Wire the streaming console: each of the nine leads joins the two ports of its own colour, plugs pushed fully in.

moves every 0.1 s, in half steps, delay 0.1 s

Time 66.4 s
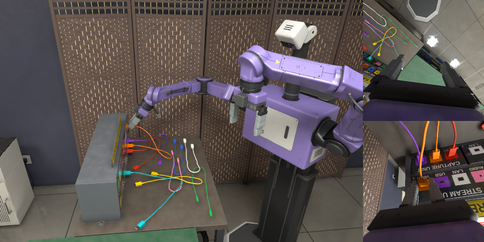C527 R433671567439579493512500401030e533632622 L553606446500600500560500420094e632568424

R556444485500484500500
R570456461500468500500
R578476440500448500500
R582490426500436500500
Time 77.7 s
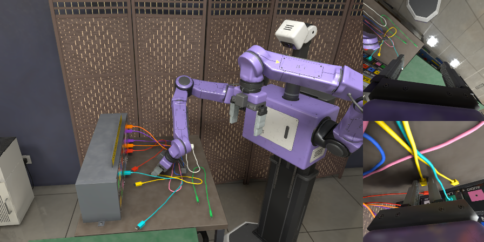C527 R470703509444581518470500405026e503617572 L553606446500600500560500420094e632568424

hold
hold
R501482496501500502500
R502452487502500506500
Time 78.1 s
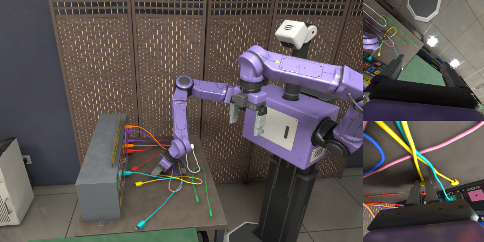C527 R470703509444581518470500405015e503617572 L553606446500600500560500420094e632568424

R498424467502496506500
R488414443501492504500
R478428415501486502500e502478451
R472458389501478502500e499494431
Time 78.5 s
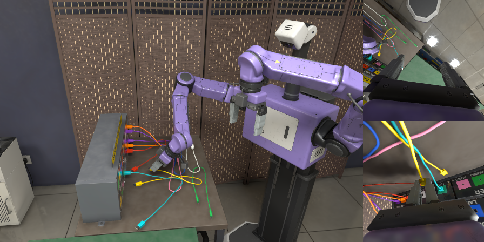C527 R469690502441579516473500404015e503611570 L553606446500600500560500420094e632568424

R469484375500472500500e498512421
R467498368500468500500e502520411
R466500366500466500500e505526417
R468500365498466501500e511530413
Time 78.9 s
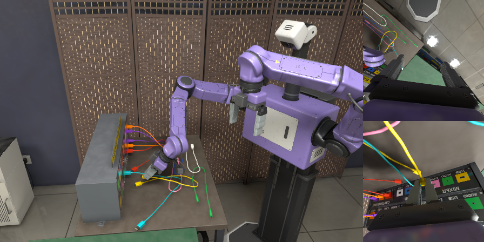C527 R463687480439579508489501401015e503612556 L553606446500600500560500420094e632568424

R466506372498466501500e514534418
R466518383498470501500e518542423
R462528411499476503500
R457534449
